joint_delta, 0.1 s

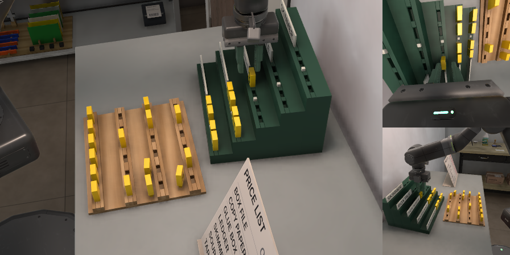R joints 24 55 54 0 71 96, 627 -322 156, 0 0 -100, -87 49 0, 26. Torso joints 527. Base. Camera 49 -1020 901, 36 60 -72, 82 -57 -6

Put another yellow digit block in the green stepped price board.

R498464565500472499500
